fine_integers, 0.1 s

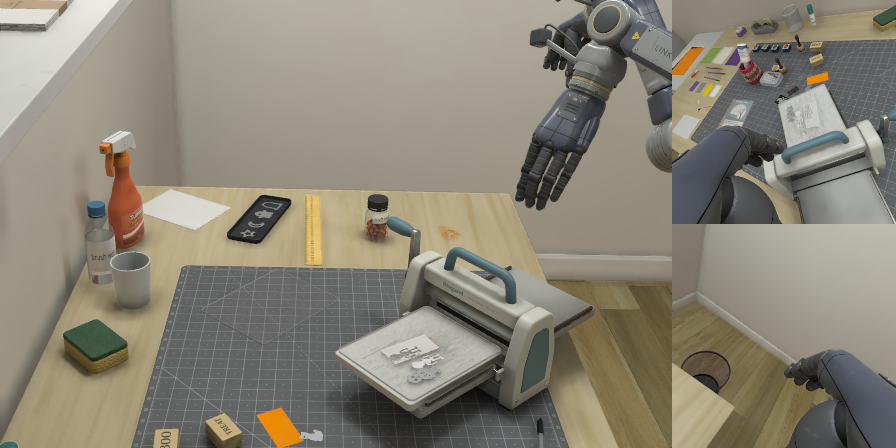R 496 -298 317, 15 3 -99, 26 -97 1, 96, tips 15 -12 123, 21 106 124, 4 106 125, -13 107 122, -28 104 102. L 558 205 307, 5 -18 -98, -49 -86 13, 96, tips 15 12 123, 21 -106 124, 4 -106 125, -13 -107 122, -28 -104 102. Camera 706 1445 845, 11 -88 -46, -99 -14 3
49550,-29764,31687,-30908,-4116,-2381,9600,1492,-1201,12307,2112,10563,12425,394,10632,12533,-1256,10667,12163,-2815,10435,10223,55757,20468,30674,28794,-7431,1430,9600,1502,1199,12308,2110,-10568,12423,399,-10622,12529,-1256,-10686,12156,-2816,-10439,10221

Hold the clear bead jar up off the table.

49639,-29783,29438,-30902,-4117,-2403,9600,1492,-1200,12307,2112,10562,12425,393,10631,12533,-1256,10666,12164,-2815,10434,10224,55848,20446,28386,28802,-7435,1446,9600,1502,1199,12308,2111,-10568,12423,399,-10623,12529,-1256,-10686,12156,-2816,-10439,10221
